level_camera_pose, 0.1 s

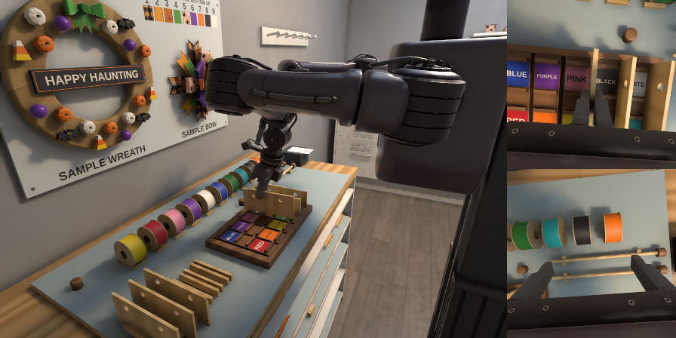R 37 313 1134, -32 93 19, 50 0 87, 110. L 7 413 819, -26 95 15, 50 0 87, 5. Base. Camera 527, -1 37 93, 100 3 0
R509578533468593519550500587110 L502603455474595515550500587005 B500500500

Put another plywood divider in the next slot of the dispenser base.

L502604455475596514550500587000
